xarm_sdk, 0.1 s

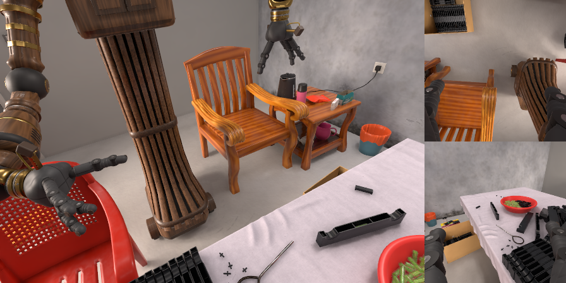R 601 -192 255, 44 89 -7, 90 -44 6, 126, tips 0 -76 145, 23 98 133, 0 74 147, -23 98 133. L 365 442 311, 0 0 -100, 0 -100 0, 126, tips 0 76 145, 23 -102 130, 0 -74 147, -23 -102 130. Camera 990 -112 528, -78 32 -54, 44 89 -11
right.set_servo_cartesian([600.9, -192.5, 255.3, 139.3, -84.7, 104.4])
right.set_gripper_position(850)
right.move_thumb(0.0, -75.6, 144.9)
right.move_index(23.0, 97.7, 132.8)
right.move_middle(0.0, 73.6, 146.8)
right.move_ring(-23.0, 97.7, 132.8)
left.set_servo_cartesian([365.0, 441.6, 311.3, 180.0, 0.0, 0.0])
left.set_gripper_position(850)
left.move_thumb(0.0, 75.5, 145.0)
left.move_index(23.0, -101.6, 130.2)
left.move_middle(0.0, -74.1, 146.5)
left.move_ring(-23.0, -101.6, 130.2)

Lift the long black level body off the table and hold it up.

right.set_servo_cartesian([601.1, -192.4, 254.8, 139.5, -84.7, 104.2])
right.move_thumb(0.0, -75.3, 145.1)
right.move_index(23.0, 101.9, 130.0)
right.move_ring(-23.0, 101.9, 130.0)
left.set_servo_cartesian([365.3, 441.6, 310.9, 180.0, 0.0, 0.0])
left.move_thumb(0.0, 75.8, 144.9)
left.move_index(23.0, -102.8, 129.3)
left.move_ring(-23.0, -102.8, 129.3)
